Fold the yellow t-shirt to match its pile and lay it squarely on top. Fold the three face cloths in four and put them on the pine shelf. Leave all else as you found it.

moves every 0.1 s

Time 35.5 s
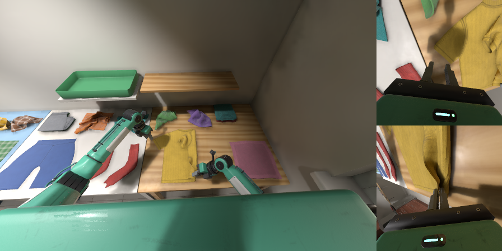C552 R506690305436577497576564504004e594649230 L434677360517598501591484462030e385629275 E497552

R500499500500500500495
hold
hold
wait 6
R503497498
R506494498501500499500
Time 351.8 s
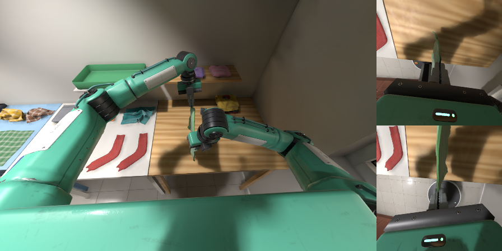C553 R508625315483598514596513525002e601608309 L504615371512597481599489506002e422574327 E497552

R511494491495513491500e497478517 L515514495
R510495492495512492500e498479514 L513513496499501500500
R507496494496509493500e499481512 L509511496
R505497496497506495500e499486508 L506507497500500500500
R502498497e500494503 L503503498
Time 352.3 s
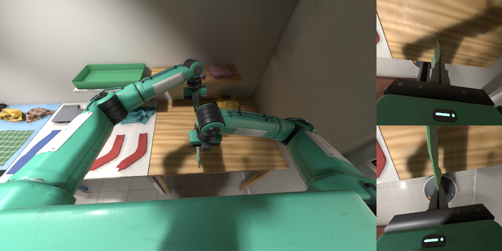C553 R513622312499600508600501506002e600598316 L510622370512597478599489506002e428577327 E497552

R500499497499501499500e500498501
hold
hold
hold
hold
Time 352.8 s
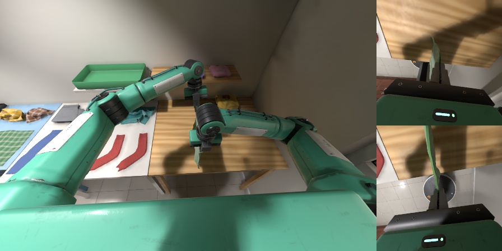C553 R513622312499600507600500505002e600597317 L510622370512597479599489506002e428577327 E497552

R498499499 L498499499
hold
hold
R499500498
hold
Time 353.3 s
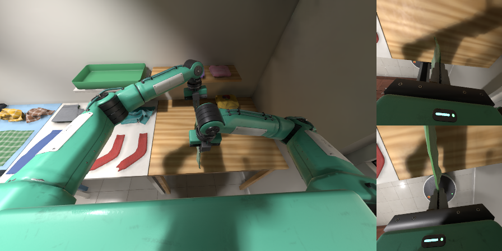C553 R513622312499600507600500505002e599597317 L510622370512597479599489506002e428577327 E497552

hold
hold
hold
hold
hold
